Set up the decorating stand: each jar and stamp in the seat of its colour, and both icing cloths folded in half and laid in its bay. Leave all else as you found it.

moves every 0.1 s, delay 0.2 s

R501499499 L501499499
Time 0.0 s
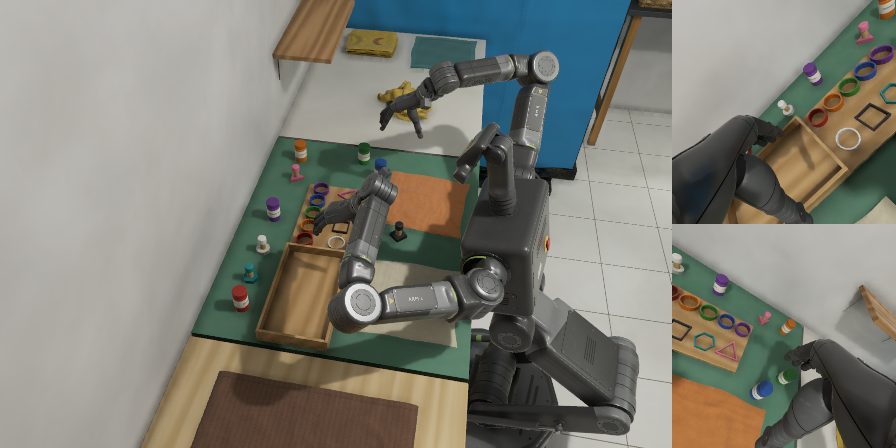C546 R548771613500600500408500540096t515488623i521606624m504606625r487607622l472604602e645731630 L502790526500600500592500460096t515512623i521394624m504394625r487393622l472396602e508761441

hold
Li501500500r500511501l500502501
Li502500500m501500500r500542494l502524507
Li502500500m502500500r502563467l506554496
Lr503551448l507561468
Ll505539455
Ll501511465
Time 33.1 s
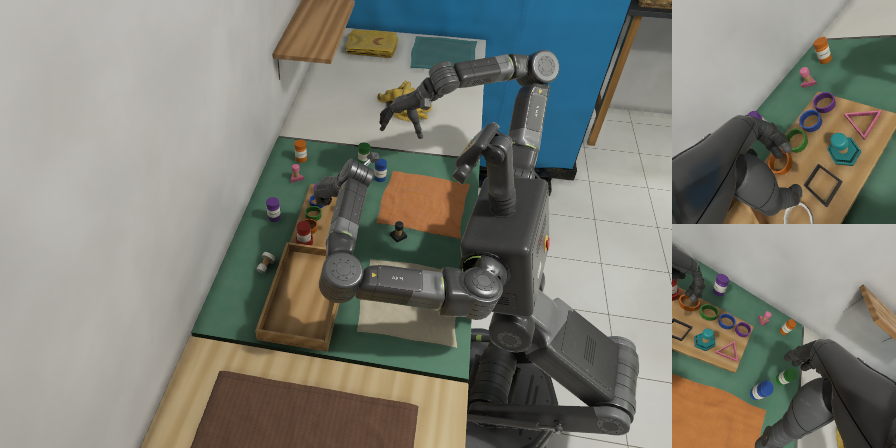C546 R548771613500600500408500539096t515488623i521606624m504606625r487607622l472604602e645731630 L496804566507599511579501438042t515482624i524425625m506425625r490460566l479461559e501771471

L477499452507495495500
L473500454508496494500
L465502461509496493500
L458504468510496493500
L454505474511496494500
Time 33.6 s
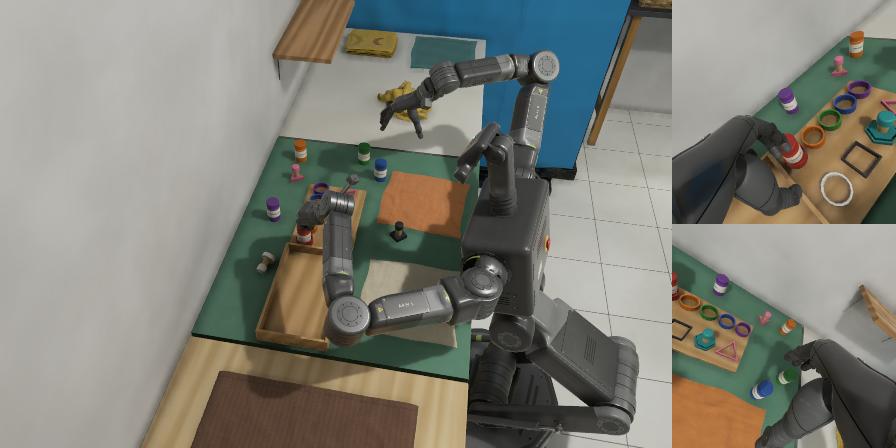C546 R548771613500600500408500539096t515488623i521606624m504606625r487607622l472604602e645731630 L484803543515596523583501445042t515482624i524425625m506425625r490460566l479461559e504777444

L453505476512496494500
L453505476512496494500
L454506477512497494500
L454506477511497494500e501510498
L456507479511496494500
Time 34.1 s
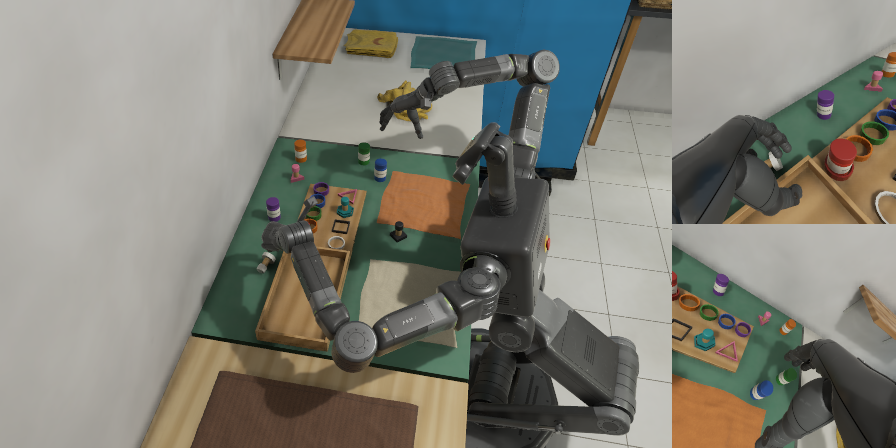C546 R548771613500600500408500540096t515488623i521606624m504606625r487607622l472604602e645731630 L462806532523588542587501451042t515482624i524425625m506425625r490460566l479461559e508785433

L463513484510496495500
L473521492508497496500
L487527501505499497500
L498528508
L504527511
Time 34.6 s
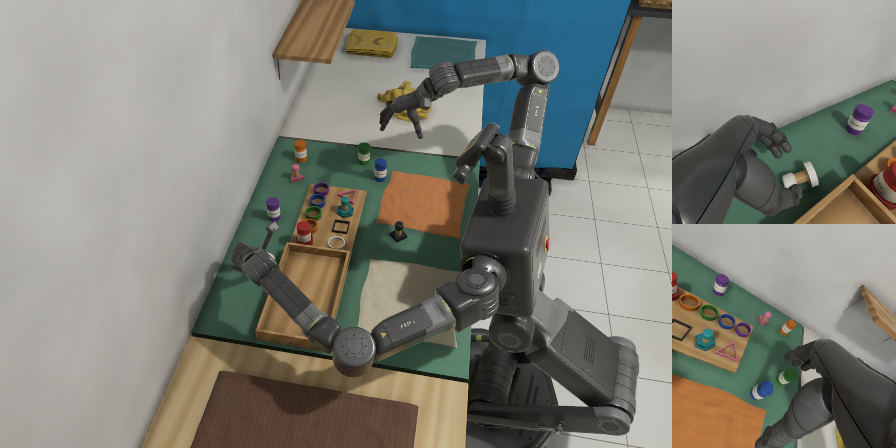C546 R548771613500600500408500540096t515488623i521606624m504606625r487607622l472604602e645731630 L443813525528577557589500455042t515482624i524425625m506425625r490460566l479461559e508792434

L505524509
L504520506
L503516504
L502512503
L502508502e500500501
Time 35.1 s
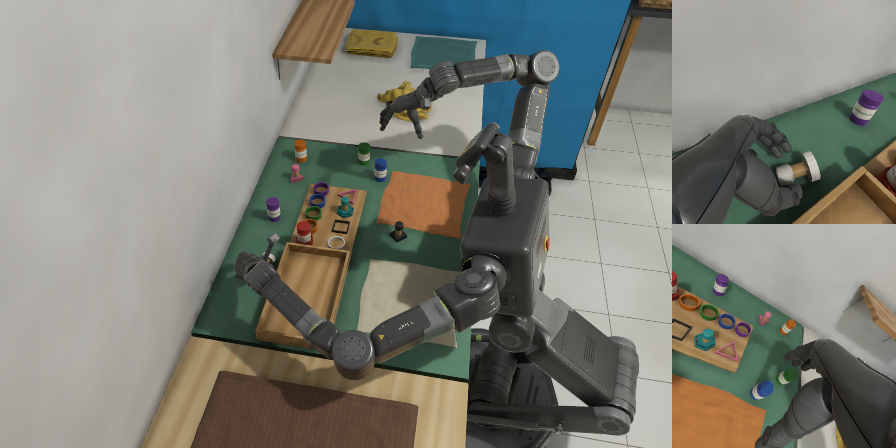C546 R548771613500600500408500540096t515488623i521606624m504606625r487607622l472604602e645731630 L444824529529576558589500455042t515482624i524425625m506425625r490460566l479461559e508798435

L501504501
L501500500
hold
hold
hold
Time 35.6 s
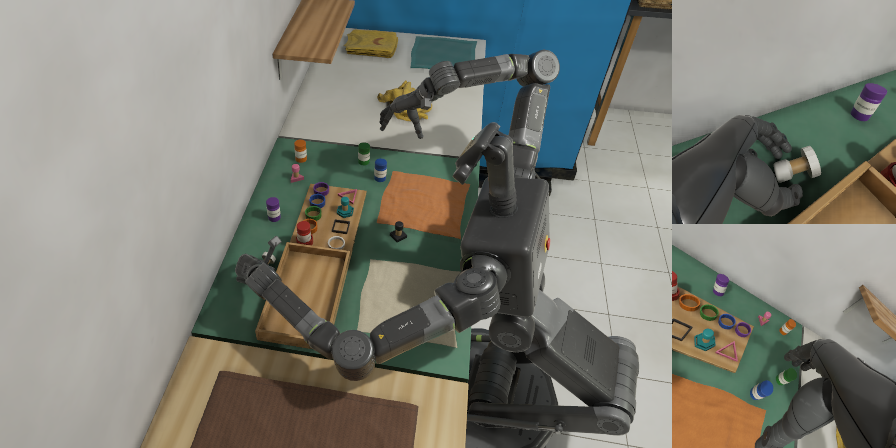C546 R548771613500600500408500539096t515488623i521606624m504606625r487607622l472604602e645731630 L445828530529576558589500455042t515482624i524425625m506425625r490460566l479461559e508799436

Lt500495500i500504500m500504500
L501499499
Lm500504500
Lt500496500i500503500m500504500
Li500503500m500504500
Lt500496500i500503500m500504500
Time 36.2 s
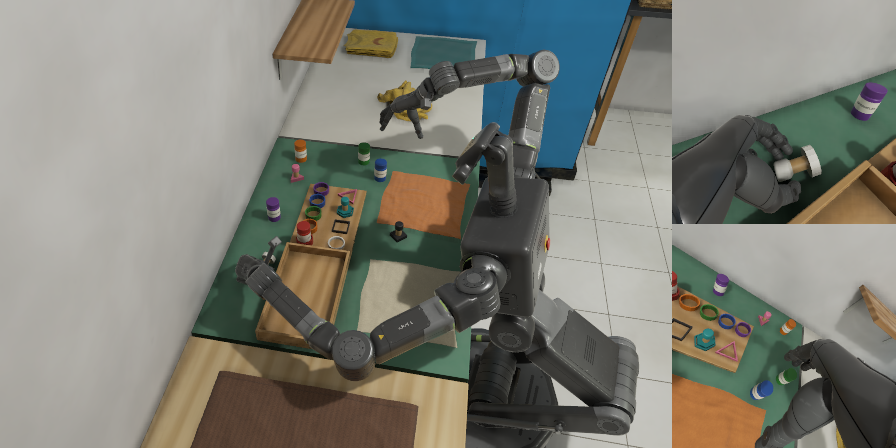C546 R548771613500600500408500540096t515488623i521606624m504606625r487607622l472604602e645731630 L445828530529576558589500455033t515477624i524429625m506429625r490460566l479461559e508799436

Lt500496500i500503500m500504500
Lt500496500i500503500m500504500
Lt500496500i500503500m500504500
Lt500501500i500503500m500499500
Li500503501m500499500
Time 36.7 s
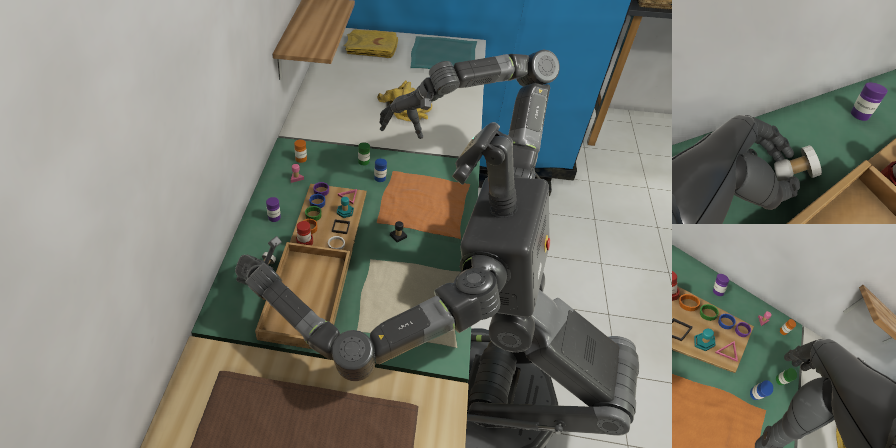C546 R548771613500600500408500540096t515488623i521606624m504606625r487607622l472604602e645731630 L445828530529576558589500455023t515472624i524434625m506434625r490460566l479461559e508799436

Li500503501
Li500504500
Li500506500
Li500506500
Lt500496499i499502499m500502499
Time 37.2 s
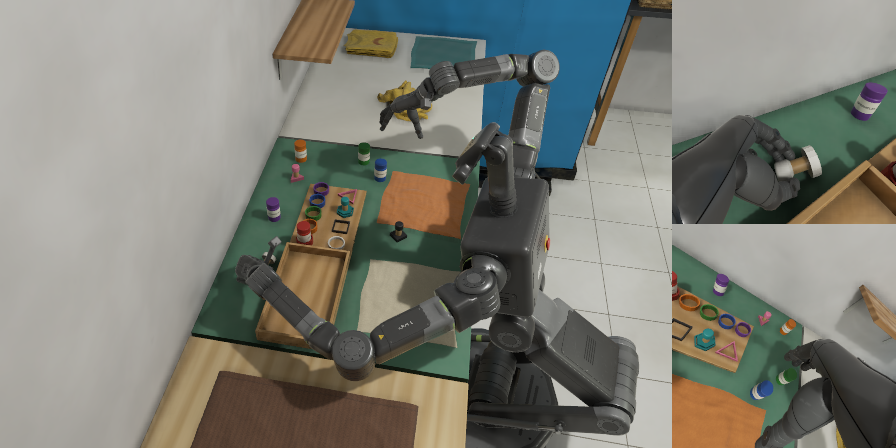C546 R548771613500600500408500540096t515488623i521606624m504606625r487607622l472604602e645731630 L445828529529576558589500455023t515474624i524439626m506434625r490460566l479461559e508799436

L501498500t501488497i499504497m500505498r500500498l500500499
L501493500t502482495i498506497m500508497r500500497l500500497
L501487500t502482495i499508497l501500497
L501479499t502484496r500500497
L502473499m499507498r500500497l501499498
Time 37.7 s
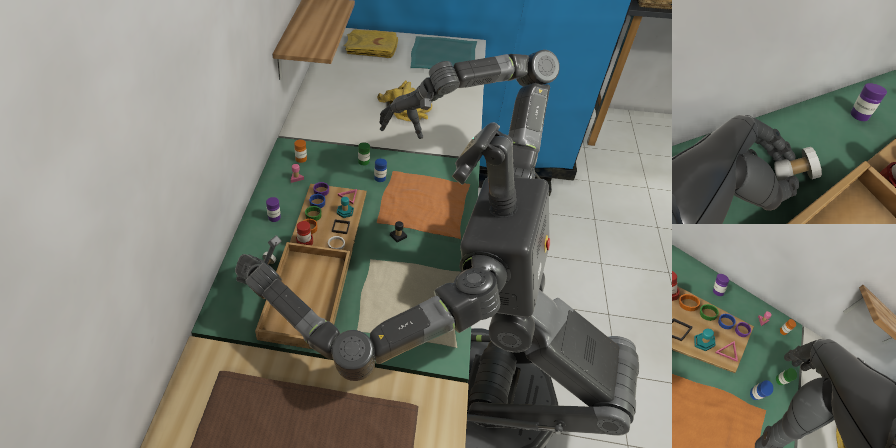C546 R548771613500600500408500540096t515488623i521606624m504606625r487607622l472604602e645731630 L445827530529576558589500455019t515471624i524440625m506435625r490460564l479461557e508799436

L502465500499500501500i498509497l500500498
L504461501498501503500r500500497l500500498
L510464502496503507500l500500498
R501499500 L515472502493506511500m500507497r500499497l500499498
L519482503491507513500
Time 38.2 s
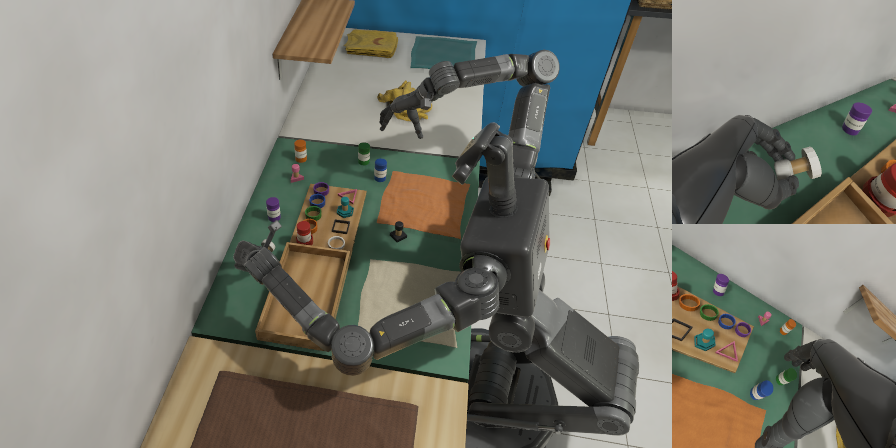C546 R548771613500600500408500540096t515488623i521606624m504606625r487607622l472604602e645731630 L445815530528577557589501455018t515471624i524440625m506435625r490460561l479461554e508793436

L519487503490507514500
L520492504490507513500r500499498l500499499e501490496
L519493503491507513500t501490497i499506498m500504498e501489496
L519494503491507513500l500499499
L519493503491507514500r499499499
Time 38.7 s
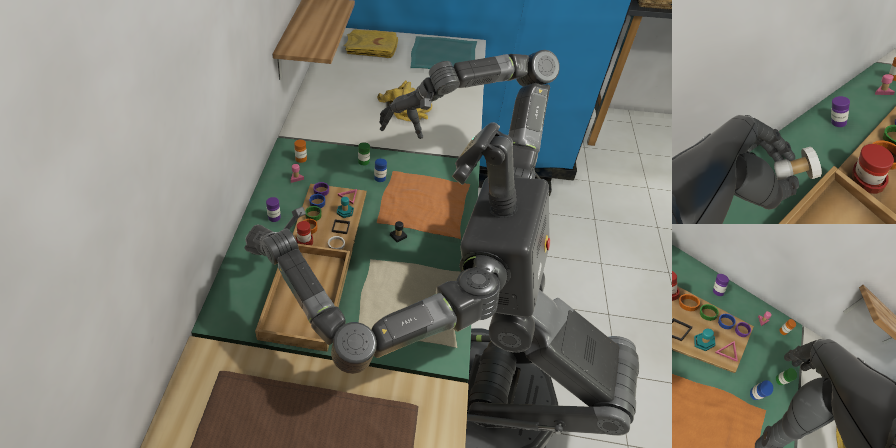C546 R548771613500600500408500540096t515488623i521606624m504606625r487607622l472604602e645731630 L454806531514590541582512444018t515471624i524440625m506436625r490459557l478459552e508788433

L519494503491507514500
L519495503491507513500
L519495503491507513500
L520494503491507513500
L520495503490507513500
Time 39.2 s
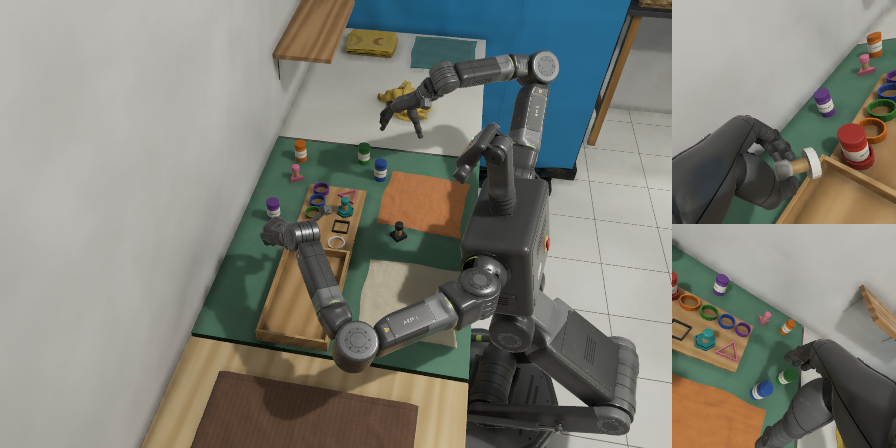C546 R548771613500600500408500540096t515488623i521606624m504606625r487607622l472604602e645731630 L462804531496597526570521432019t515471624i524440625m506435624r490458556l478458551e509784432

L520494503490506513500
L519495503491507514500t501488497m500505499r500499499
L520495504491507514500
L519496504491507513500
L520496506490507513500
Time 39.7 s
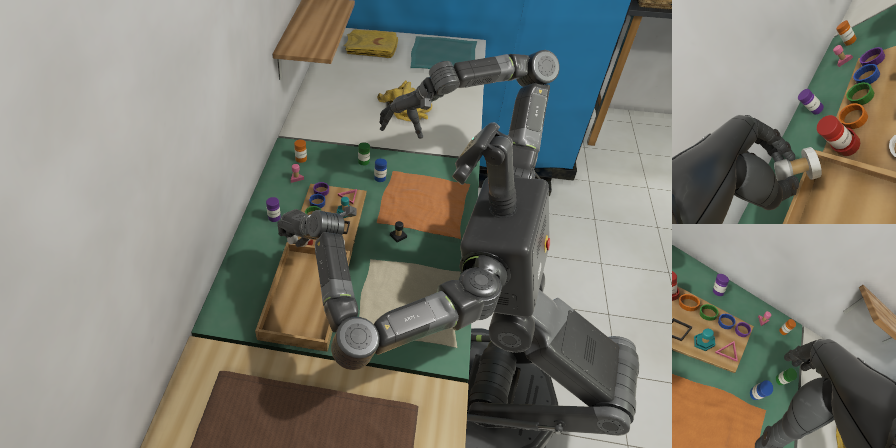C546 R548771613500600500408500540096t515488623i521606624m504606625r487607622l472604602e645731630 L469802532478597513558524422019t515471624i524440625m506435624r490457556l478458551e509781432

L520498507490507513500e497490507
L520499508491507514500
L520500510491506514500
L520501512491506513500
L520502514491507513500
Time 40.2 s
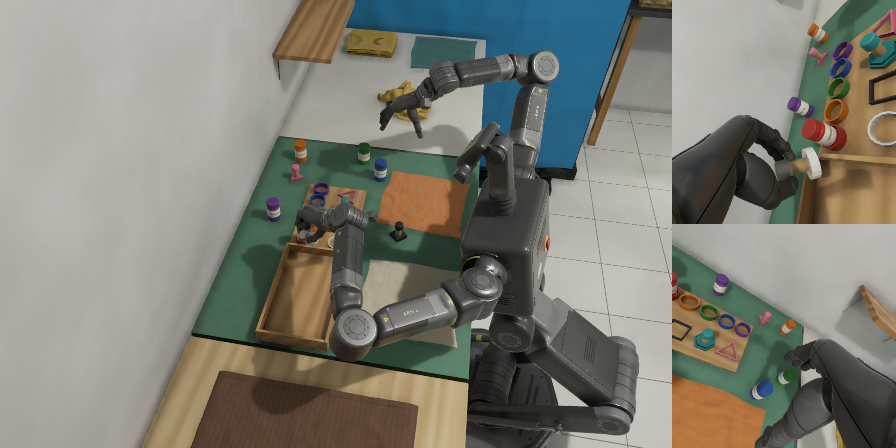C546 R548771613500600500408500540096t515488623i521606624m504606625r487607622l472604602e645731630 L479801535455589501542522412019t515471624i524440625m506435625r490457556l478458551e508777435

L520503515490507513500
L520504516490507514500
L520503516491507514500
L520504516491507513500
L520504516491507513500
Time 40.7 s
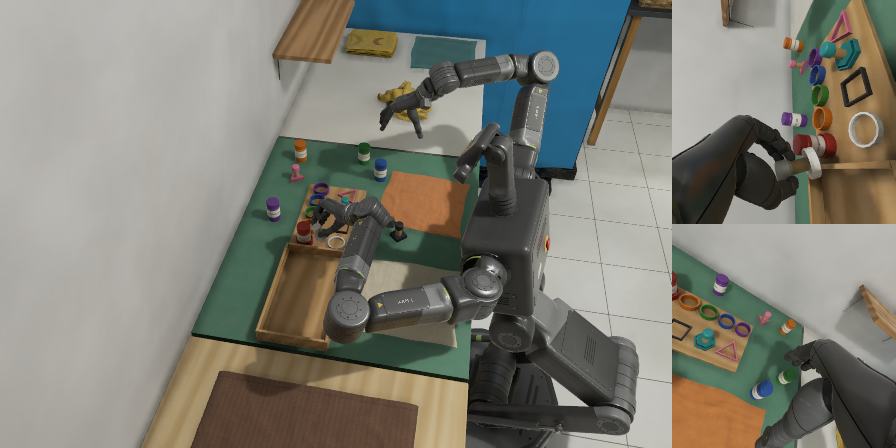C546 R548771613500600500408500540096t515488623i521606624m504606625r487607622l472604602e645731630 L487802543436576494527515405019t515471624i524440625m506435625r490457556l478458551e504775445

L520504516491507513500e496492531
L520506515491507514500e497492531
L519510514491506513500
L517516512492506512500
L511521508495504507500
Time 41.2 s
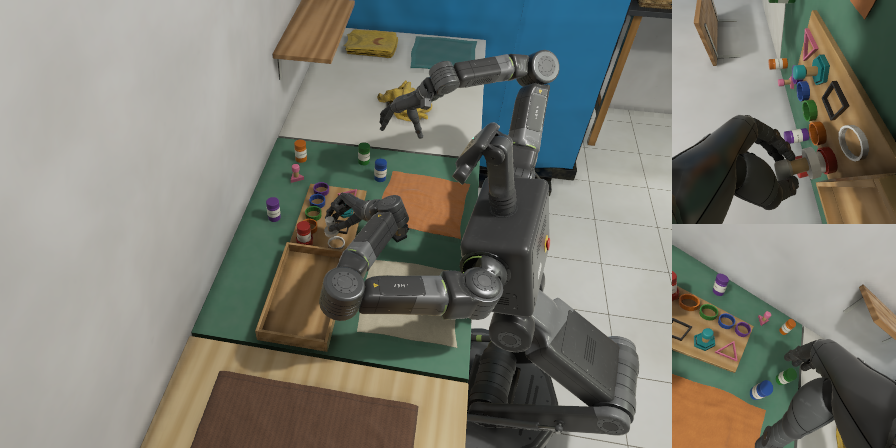C546 R548771613500600500408500540096t515488623i521606624m504606625r487607622l472604602e645731630 L496804550419558492513505401019t515471624i524440625m506435625r490457556l478458551e502772459

L506523503497502504500
L501519500
L501514499
hold
L501502498
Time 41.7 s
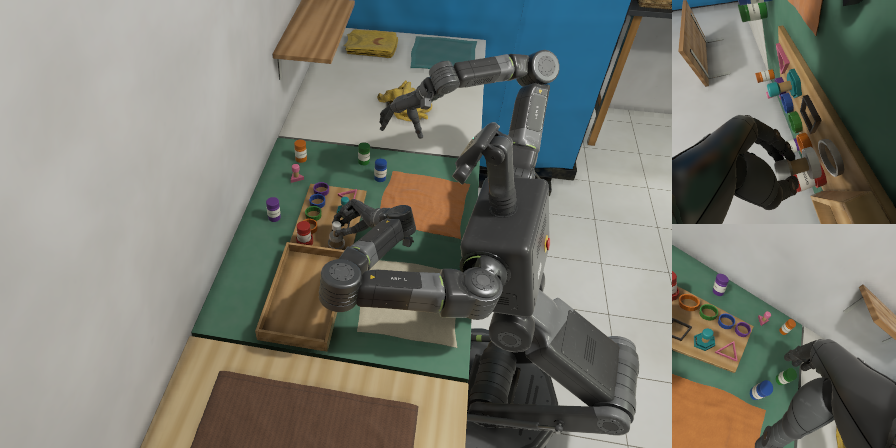C546 R548771613500600500408500540096t515488623i521606624m504606625r487607622l472604602e645731630 L500814554414550492508499400019t515471624i524440625m506435625r490457556l478458551e501776468

hold
hold
Lt502489497m500506497
hold
L500499499
hold
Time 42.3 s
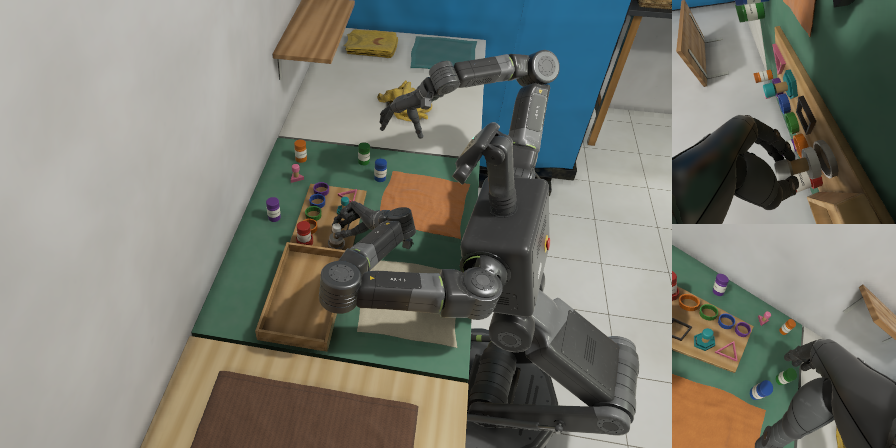C546 R548771613500600500408500540096t515488623i521606624m504606625r487607622l472604602e645731630 L500815553414550492508499400019t515471624i524440625m506436624r490457556l478458551e501777468

hold
L500502498
L500505498
L500507498
L500507498e500502501
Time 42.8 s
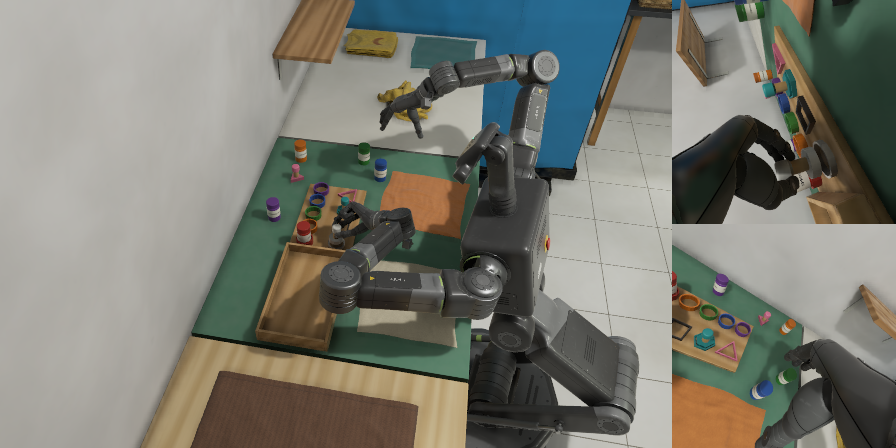C546 R548771613500600500408500540096t515488623i521606624m504606625r487607622l472604602e645731630 L500816553414550492508499400019t515472624i524440625m506436624r490457556l478458551e501777468

L500507499
L501505499
L501504499t501487497i499505499m500504499
Lt501486497m500505499
Li499504499
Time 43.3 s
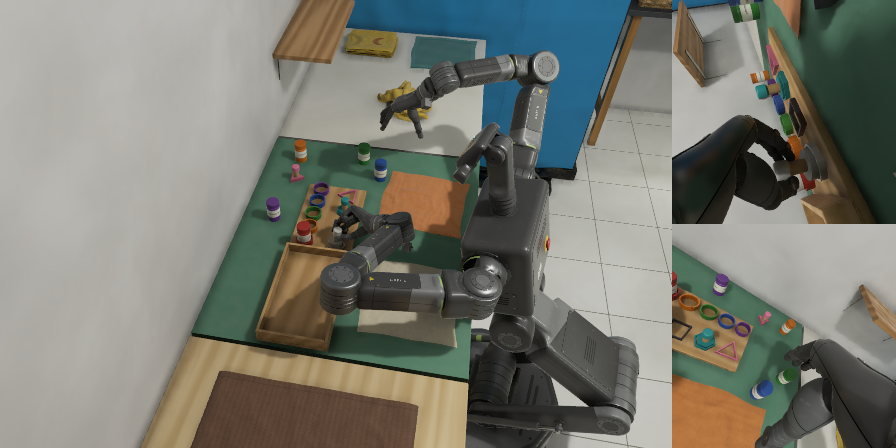C546 R548771613500600500408500540096t515488623i521606624m504606625r487607622l472604602e645731630 L500819553414550492508499400018t515472624i524441625m506437624r490457556l478458551e500779468

Lt501489497i499507498m499509497
Lt502487496m499510496
L501499499501500500500
L501498500502500499500t502486496
L502497501503500497500
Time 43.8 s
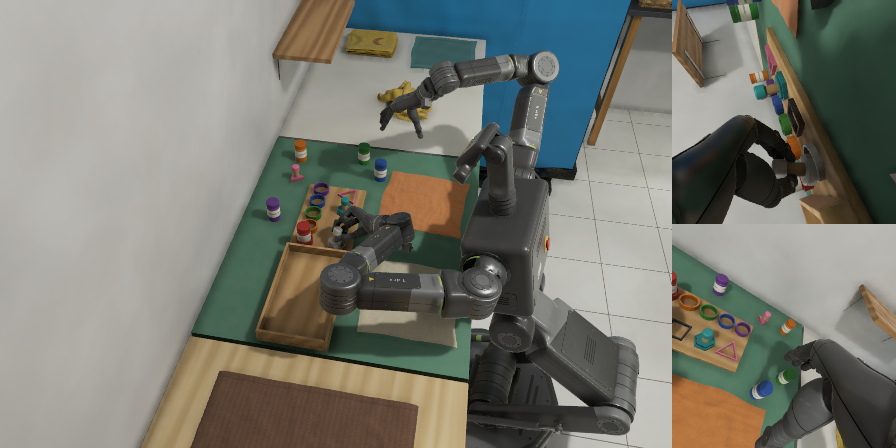C546 R548771613500600500408500540096t515488623i521606624m504606625r487607622l472604602e645731630 L500820553414550492508499400014t515469624i523442625m506436625r490457556l478458551e500779468

L502496501506500495500
L501496500508500493500
L500497497511500491500
L498498495512500490500
L497500494513500489500
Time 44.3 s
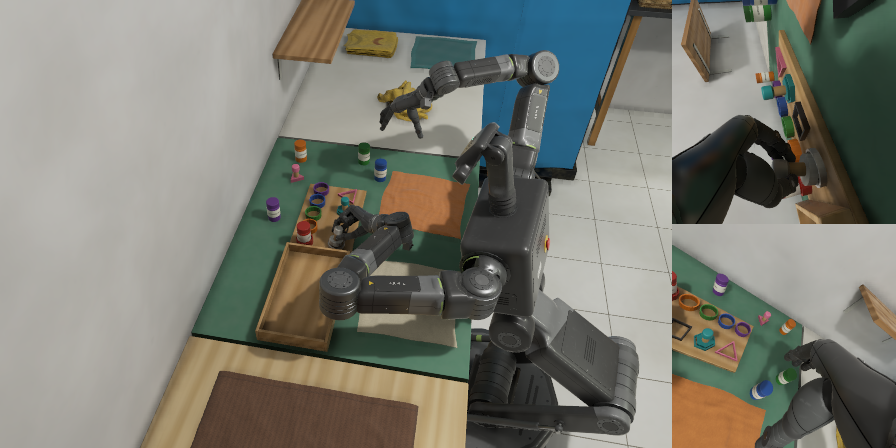C546 R548771613500600500408500539096t515488623i521606624m504606625r487607622l472604602e645731630 L500819554418557497509507401014t515469624i524443625m506437624r490457556l478458551e500781466

L496500495512500490500e503508475
L497501496509500492500
L498500497506500496500
L500500498503500498500
Lt500486496m500508497
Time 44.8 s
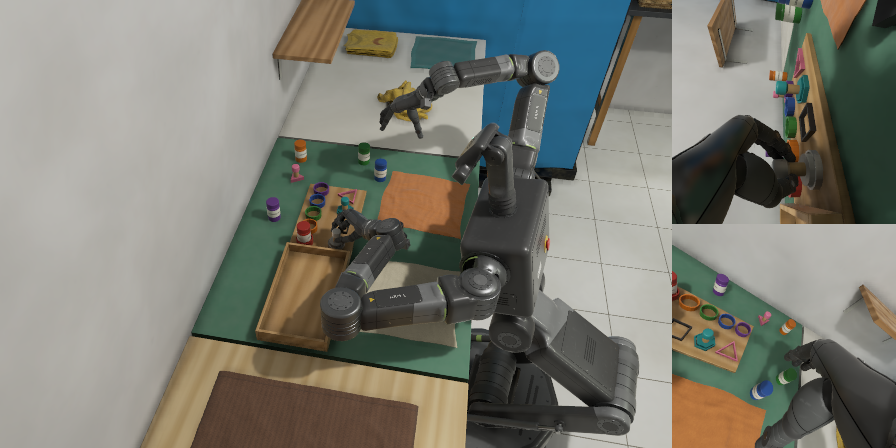C546 R548771613500600500408500539096t515488623i521606624m504606625r487607622l472604602e645731630 L499820552428569508511523403014t515469624i524443625m506437624r490457556l478458551e501785455

hold
hold
L500501499t500493498i499503499m500504498
L500502499t501500500i500499500m499500500
Lt500501500m500499500
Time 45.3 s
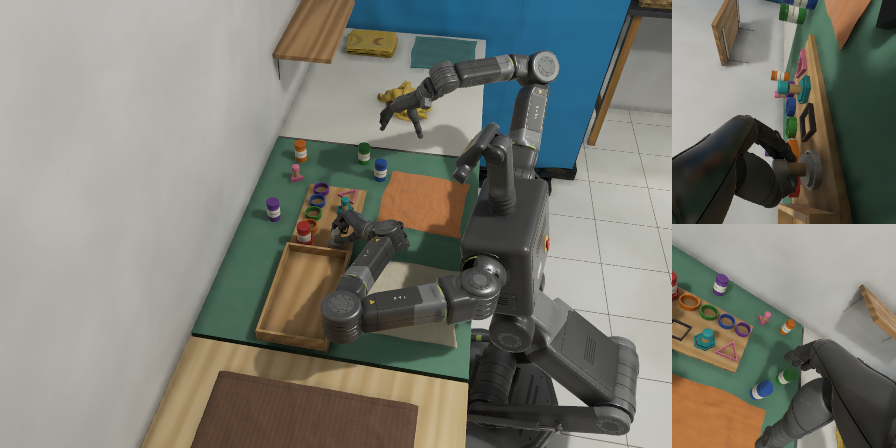C546 R548771613500600500408500540096t515488623i521606624m504606625r487607622l472604602e645731630 L499820552429570509512525404014t515469624i524443625m506437624r490457556l478458551e502786453

Lt501501500i500498500m500499500
Lt500502500i500498500m500498500
L501499499t500503500i500497500m500498500
Lt500508500i500487500m500491500r500502504l501502502
Ll501503503
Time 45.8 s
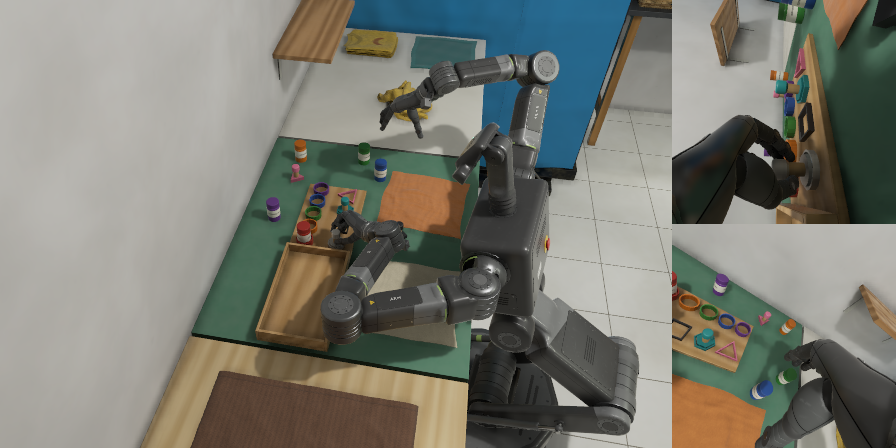C546 R548771613500600500408500540096t515488623i521606624m504606625r487607622l472604602e645731630 L499821552429570509512525404019t515471624i524440625m506434625r490457556l478458551e502786453

Lr500502507l500502505
Lm500499500
Lt500501500i500499500
L502496499i500499500r500500502l501500502
L505491499r500500502
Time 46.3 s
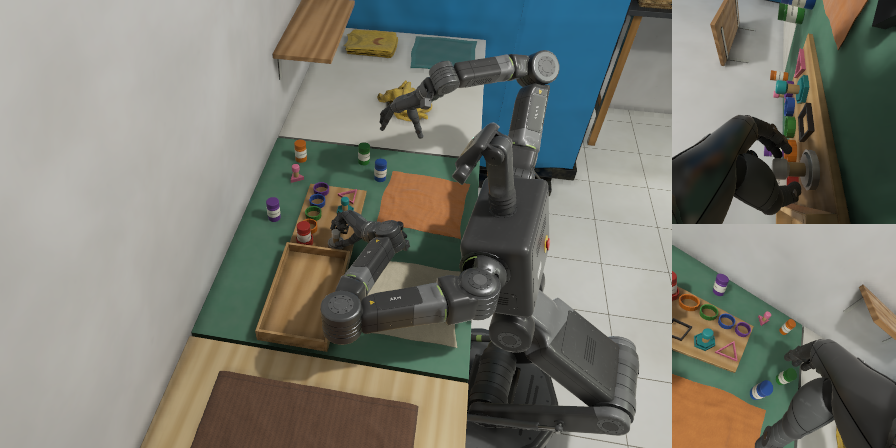C546 R548771613500600500408500540096t515488623i521606624m504606625r487607622l472604602e645731630 L499821552429570509512525404037t515479624i524427625m506426625r490460563l478461556e502786453

L510482498r500500502l501500502
L514474497r500500502l500500502
L516466493501498498500
L515461487501495495500e502473500
L510462480503491492500e504473493
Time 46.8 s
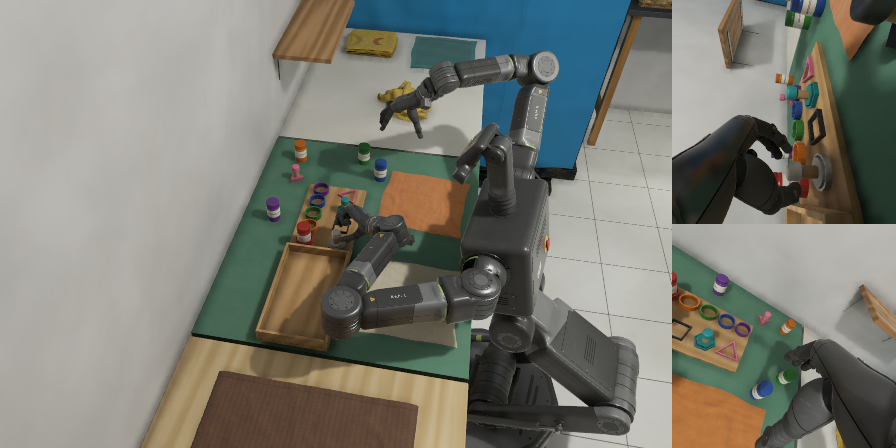C546 R548771613500600500408500540096t515488623i521606624m504606625r487607622l472604602e645731630 L503814552429570509512525404038t515479624i524427625m506426625r490460566l479461559e501783454

L503468474504488490500
L497477471504487489500
L493481471504486488500
L492483471504486488500
L491485471504486488500
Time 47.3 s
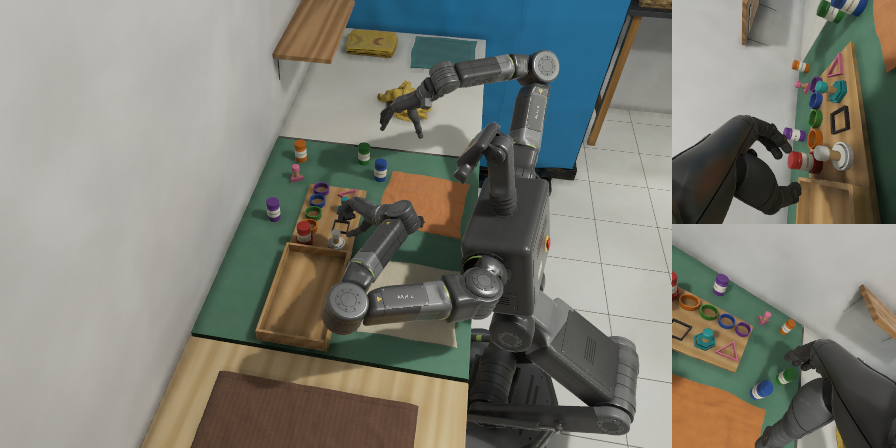C546 R548771613500600500408500539096t515488623i521606624m504606625r487607622l472604602e645731630 L505799541439579502531527409038t515479624i524427625m506426625r490459566l478461559e503773450

L489486470504486488500
L487489469504486488500
L486491467505486488500e513500470
L484494466505486488500e515501469
L483495466504486488500
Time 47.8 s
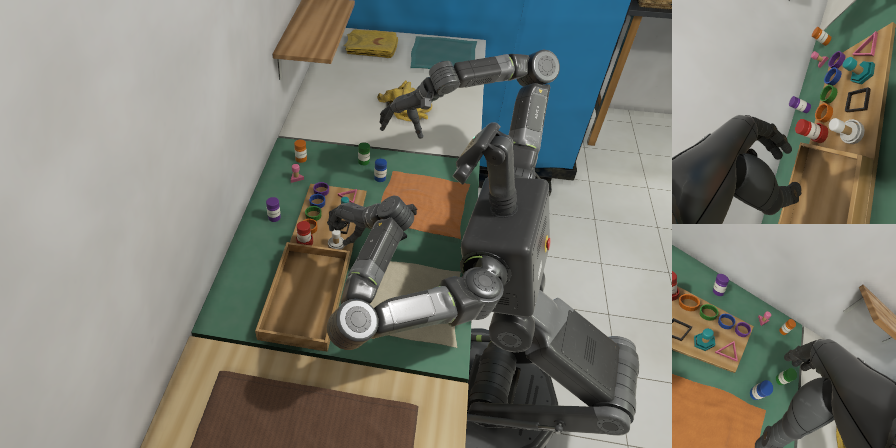C546 R548771613500600500408500540096t515488623i521606624m504606625r487607622l472604602e645731630 L501793526457590496557523421038t515479624i524427625m506426625r490459566l478461559e507772438

L482495466504486489500
L482496465504486489500
L482497465504486488500
L482497465504487488500
L482497466504487488500
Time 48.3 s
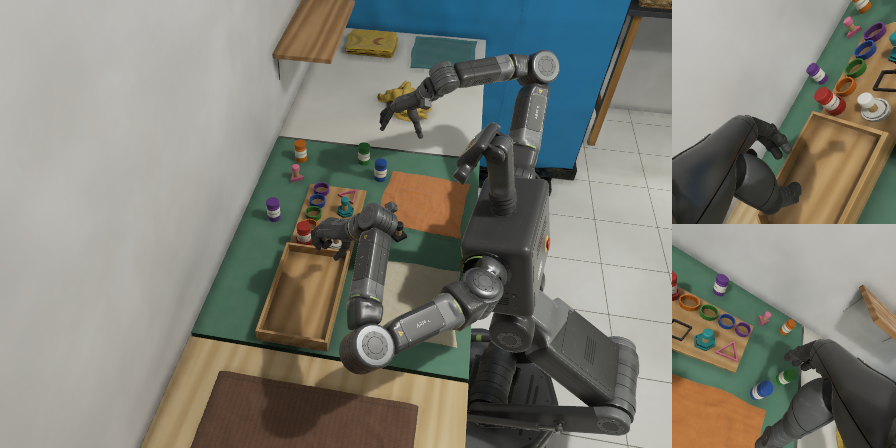C546 R548771613500600500408500540096t515488623i521606624m504606625r487607622l472604602e645731630 L493792510477597495577515439038t515479624i524427625m506426625r490459566l478461559e514773423

L484497469504487490500
L487497473503489491500
L490497479503492493500
L493497485502494495500
L496498491501496497500
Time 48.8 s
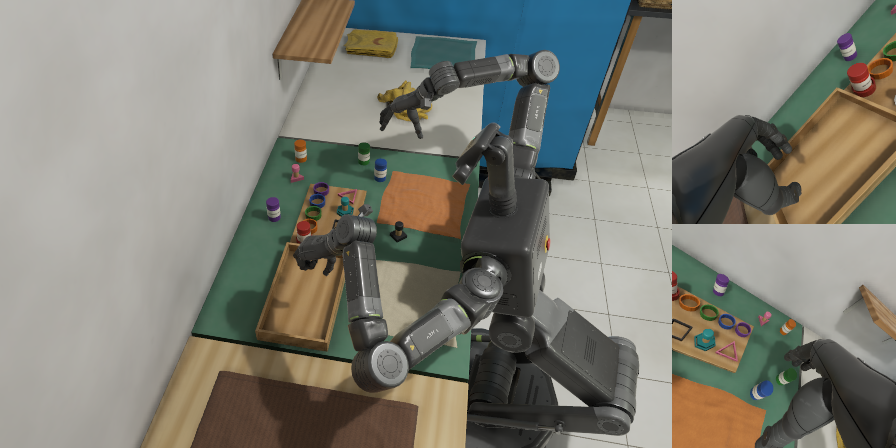C546 R548771613500600500408500539096t515488623i521606624m504606625r487607622l472604602e645731630 L485791495496600499590503456038t515479624i524427625m506426625r490459566l478461559e521776414

hold
hold
hold
hold
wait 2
L502499501
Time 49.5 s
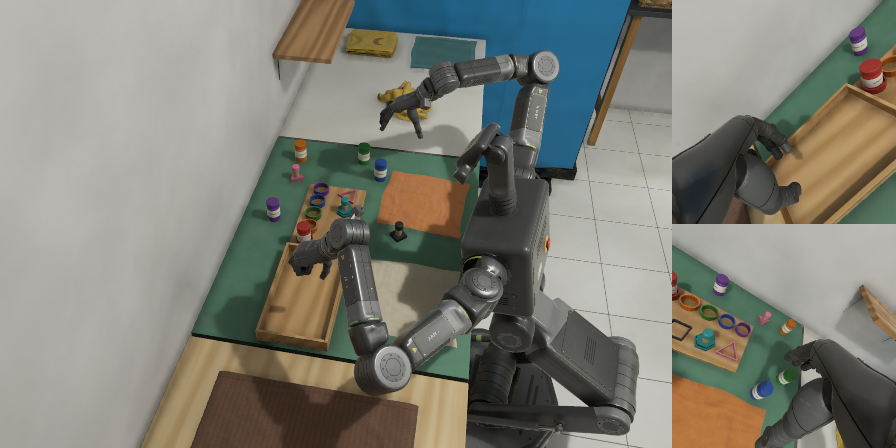C546 R548771613500600500408500540096t515488623i521606624m504606625r487607622l472604602e645731630 L483791492500600500592500461038t515479624i524427625m506426625r490459566l478461559e522776412

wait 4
Rr500499500
Ri501500500m501500500r500480501l501492504
Ri502500500m502500500r501448487l503463506
Ri502500500r502437457l507439486
Rr502458447l506447460
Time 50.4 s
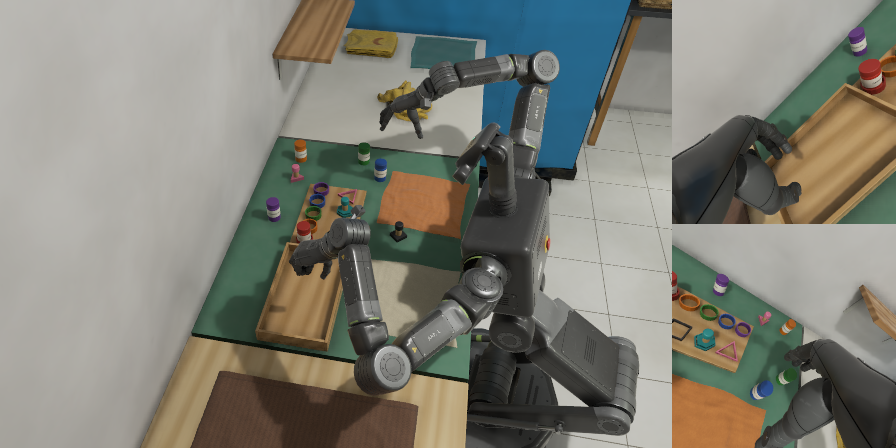C546 R548771613500600500408500540096t515488623i521606624m504606625r487601622l472603603e645731630 L484791492500600500592500461038t515479624i524427625m506426625r490459566l478461559e522776413

Rr502486461l505473456
Rr501499487l501496474
Rr500500498l500500491
Rr500500498
R502498501l500500498
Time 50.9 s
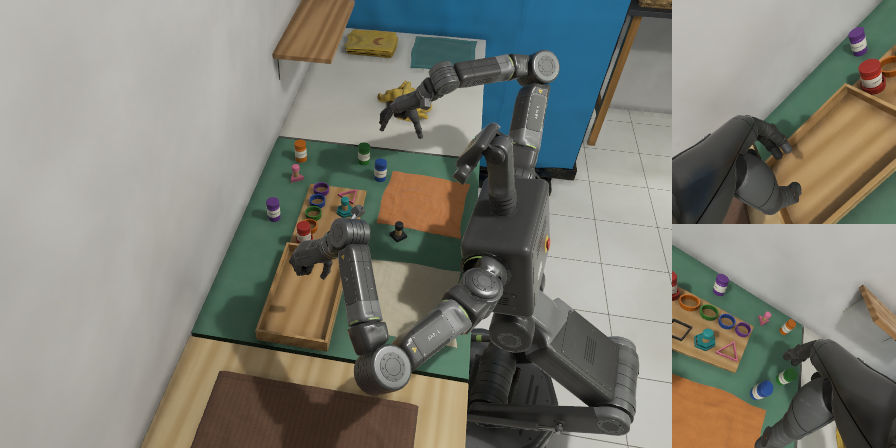C546 R548771613500600500408500540096t515488623i523606624m506606625r490540569l479538565e645731630 L484791492500600500592500461038t515479624i524427625m506426625r490459566l478461559e522776413

R503497505500501501500
R504495512499503502500r500500498l500500498
R506493519498505504500
R508491525498507505500l500500498e516511504
R511490530497508506500e519514503
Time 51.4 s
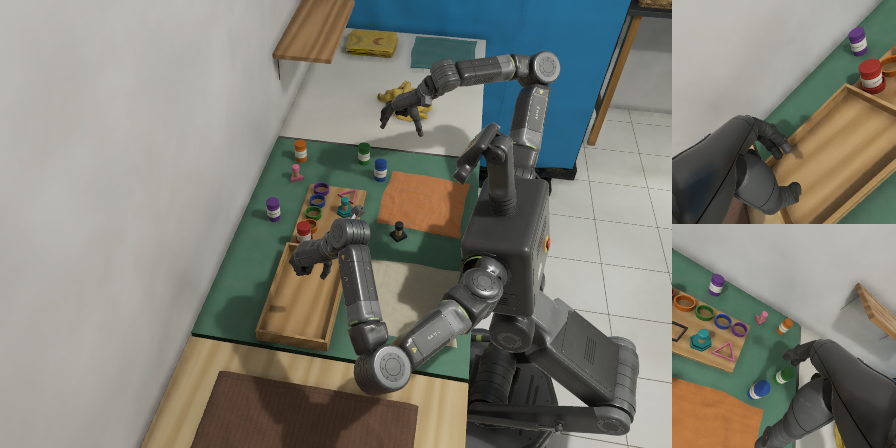C546 R549770616499600499409499542096t515488623i523606624m506606625r490540567l479538561e646732631 L484791492500600500592500461038t515479624i524427625m506426625r490459566l478461559e522776413

R514490535496509506500e520517505 Le501497499
R516491540495510507500e521524508
R518493544494510507500e521527509
R519499544493510507500e519532510
R518503545493510507500e517536511
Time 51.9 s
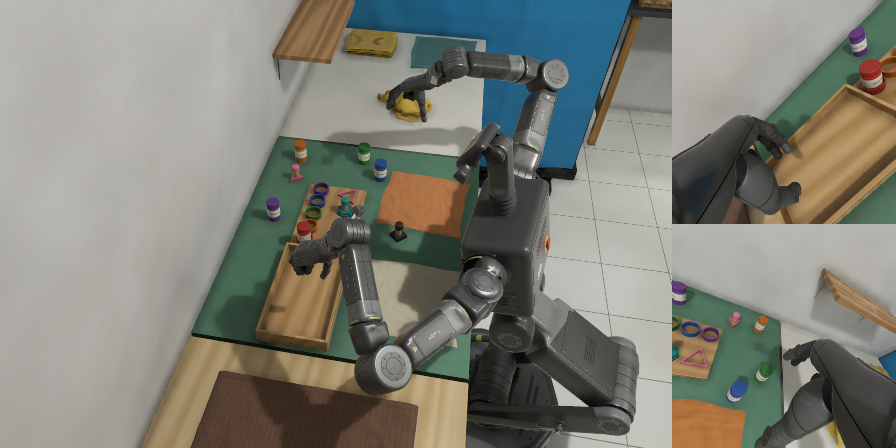C546 R554766632487599493417493555096t515488623i523606624m506606625r490540566l478538560e655740634 L484791492500600500592500461038t515479624i524427625m506426625r490459566l478461559e523776412

R517508545492510507500e514539512
R515513543491509507500e509542513
R510518540490507506500e503544514
R504524535489505505500
R496528529489503503500e489542514 L500499499
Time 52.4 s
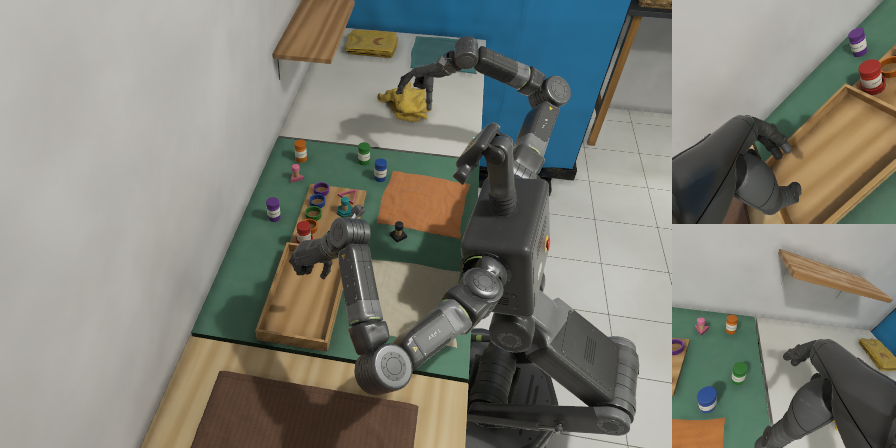C546 R561768651474595483426492567096t515488623i523606624m506606625r490540566l478538560e663759639 L484790492500600500592500461038t515479624i524427625m506426625r490459566l478461559e523776412

R488531522490502502500e481541515
R480531515491499501500e474538514
R471529507493497500500e466536515
R465526500495495499500e460528513
R458521492497493498500e455521511
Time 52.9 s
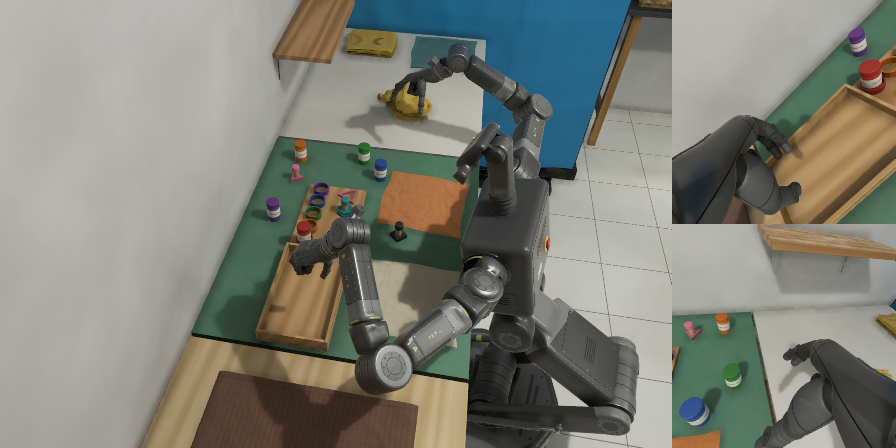C546 R558782665468589468430500571096t515488623i523606624m506606625r490540566l478538560e656780647 L484790492500600500592500461038t515479624i524427625m506426625r490459566l478461559e522776412

R455517487499492496500e452513509
R453510482501492496500e451506506
R454505479504492495500e450498504
R455500476507491495500e451492501
R458496475509491494500e453486499
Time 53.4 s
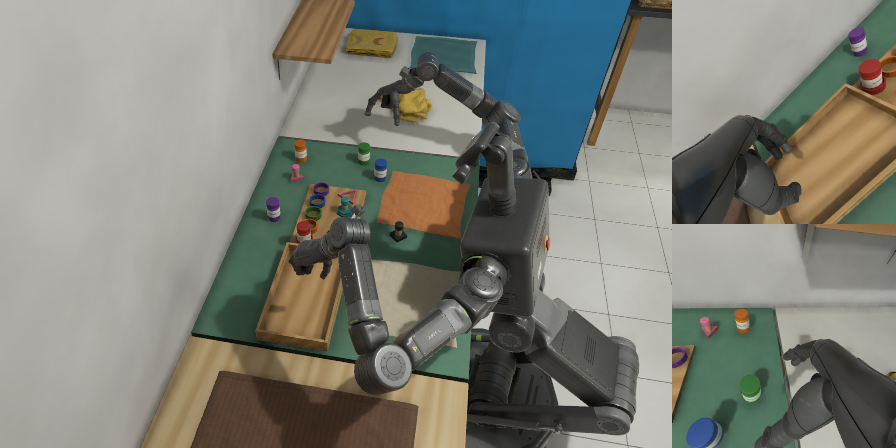C546 R535793660477589460421508561096t515488623i523606624m506606625r490540566l478538560e634789652 L484790492500600500592500461038t515479624i524427625m506426625r490459566l478461559e522776412

R461491475511492495500e456482496
R466489477512494495500e460479494
R470486478513495495500e464477492
R474485481513496496500e469476491
R478483483513496497500e472476490
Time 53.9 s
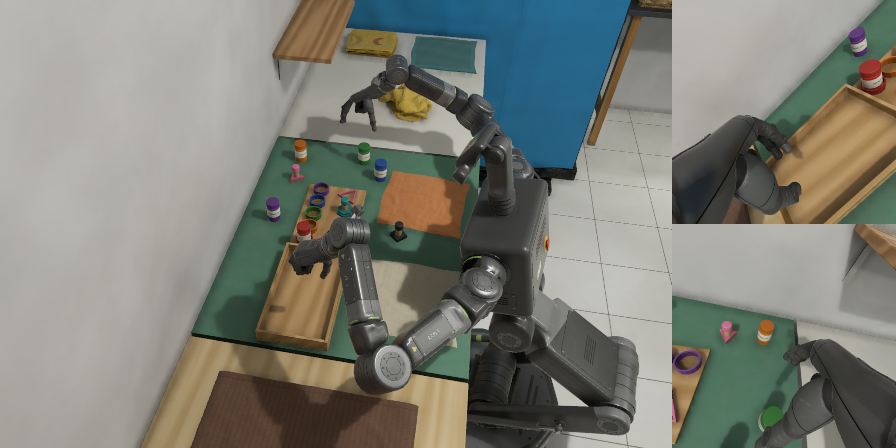C546 R516790650492596473415507552096t515488623i523606624m506606625r490540566l478538560e612782651 L484790492500600500592500461038t515479624i524427625m506426625r490459566l478461559e523776412

R482483486512497497500e477477490
R487485489511498497500e483480491
R489487492510499498500e486483492
R492488494508499499500e489485493
R495490495505499499500e491489494
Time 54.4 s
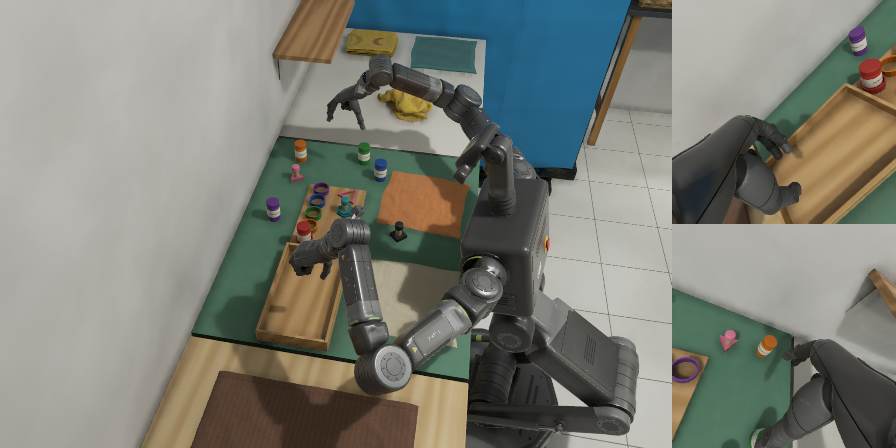C546 R507784644498600491412503548096t515488623i523606624m506606625r490540566l478538560e599771647 L484791492500600500592500461038t515479624i524427625m506426625r490459566l478461559e523776412

R498493497503500499500
hold
hold
hold
hold
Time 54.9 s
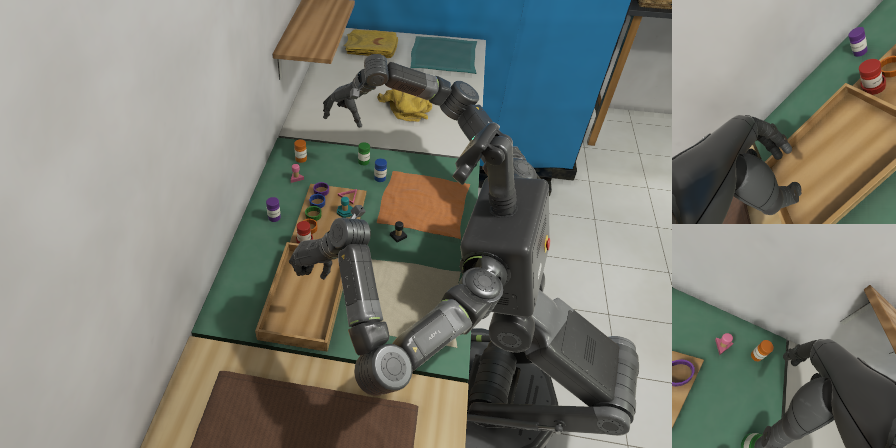C546 R504780642501600500412501548096t515488623i523606624m506606625r490540566l478538560e596766644 L484790492500600500592500461038t515479624i524427625m506426625r490459566l478461559e523776412

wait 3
R502498500
hold
hold
R502498499
hold
hold
R496501502t500505501i500492501m500495500
